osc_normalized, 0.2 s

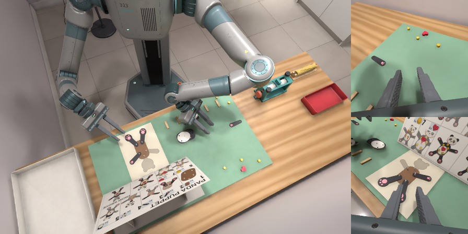R 606 -83 92, 36 67 -65, 88 -47 0, 31. L 554 338 96, 31 68 -67, 91 -41 0, 37. Base. Camera 893 181 1005, -39 0 -92, -4 100 1

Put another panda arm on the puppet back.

[0.000, 0.002, 0.000, 0.000, 0.000, 0.000, 0.51, -0.062, 0.170, -0.030, 0.006, 0.009, 0.225, 0.43, 0.000, 0.000, 0.000]
